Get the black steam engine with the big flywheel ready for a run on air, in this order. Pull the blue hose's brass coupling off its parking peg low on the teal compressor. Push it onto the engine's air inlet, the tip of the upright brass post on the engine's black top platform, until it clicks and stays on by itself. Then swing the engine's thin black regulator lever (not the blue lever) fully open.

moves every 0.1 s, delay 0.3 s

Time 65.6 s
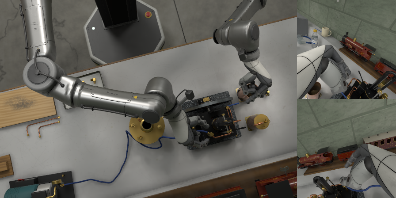C583 R545740251576564495493500400017t515527634i516574635m506547580r489544571e420711294 L590757275471561426407499536000t523452586i519448634m507453580r489457572e607769395

R465485510 L493519478e486512481
R476490507 L491516483e487511483
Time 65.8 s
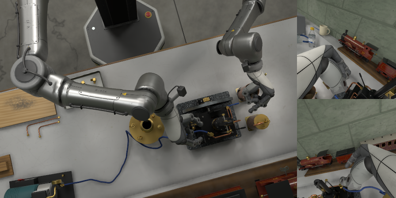C583 R537734253576564494493500400017t515527634i516574635m507547580r489544571e411707294 L592763268471561426407499536000t523452586i519448634m507453580r489457572e605771391

R485494504 L491512487e489509486
R493497502 L493507492e492506489
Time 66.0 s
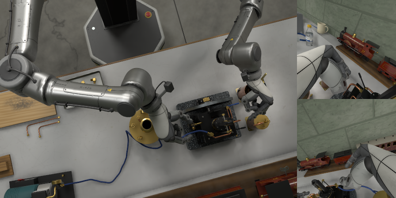C583 R529729255577564494493500400017t515527634i516574635m507547580r489544571e404705294 L592767263472561426407500535000t523452586i519448634m507453580r489457572e602774388

L495504496e494504492
L497501499e497501495
